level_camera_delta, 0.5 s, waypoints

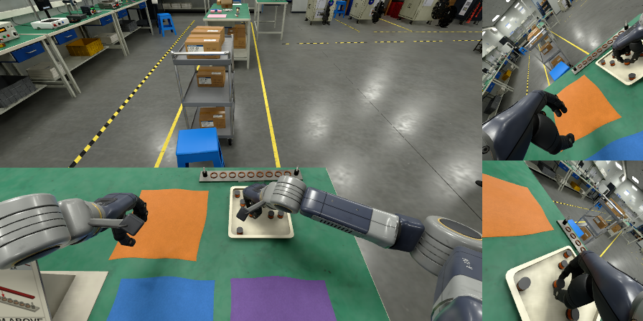R 36 580 380, 0 100 0, -49 0 87, 6, tips 15 31 124, 15 61 125, 7 44 64, -10 41 57, -21 41 52. L -240 439 241, 0 100 0, 0 0 -100, 42, tips 15 -18 125, 23 -75 125, 6 -75 125, -10 -40 66, -21 -39 60. Base. Head 0 43. Camera 611, 0 68 73, 100 0 0

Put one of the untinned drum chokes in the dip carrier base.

R480464526500500500494t501509498i501491497m500501498r499501499l500501499 L500500500500500500499t500500500i500500500m500500500r500500500l500500500 E501500
